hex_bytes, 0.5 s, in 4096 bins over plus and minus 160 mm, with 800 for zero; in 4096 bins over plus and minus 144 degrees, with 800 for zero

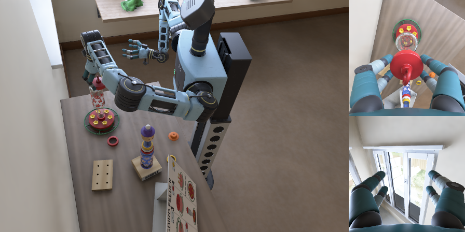R -183 977 1308, -96 0 26, -26 0 -96, 85, tips 18 -51 131, 19 51 131, -19 50 131, -19 -50 131. L -257 839 858, 0 100 -1, 71 0 70, 51, tips 19 33 130, 19 -34 131, -19 -35 131, -19 34 131. Base. Camera 1162, 8 77 63, 99 -10 0

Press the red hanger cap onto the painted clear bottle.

8008008008008008003CC8008008008008008008008008008008008009998089B0800800800AC980080080080680080C80D80080080D800806800800800
